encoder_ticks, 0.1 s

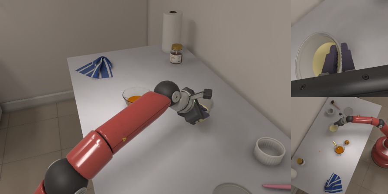R joints -5 33 26 51 -27 50 -137, 769 205 854, 75 16 -64, -9 -94 -34, 10. Torso joints 174. Camera 348 -368 1409, 27 77 -58, 94 -33 0
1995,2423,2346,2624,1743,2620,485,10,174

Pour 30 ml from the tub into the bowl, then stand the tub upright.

1960,2400,2354,2602,1735,2665,476,7,175
